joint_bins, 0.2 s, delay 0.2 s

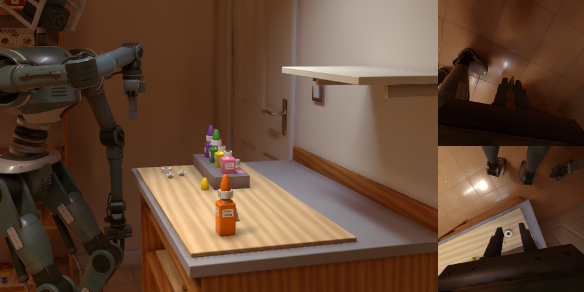R joints 95 12 -80 105 -82 98 -108, 358 24 1064, 0 2 -100, -37 93 2, 33. L joints 6 33 -95 37 -149 5 -160, 93 379 414, 1 1 -100, 69 72 1, 15. Torso joints 417. Base. Camera 1268 -1750 1320, -32 93 -18, 95 32 0

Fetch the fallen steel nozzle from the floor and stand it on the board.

128 128 128 129 128 128 128 77 128 128 129 129 127 128 128 26 128 127 119 128
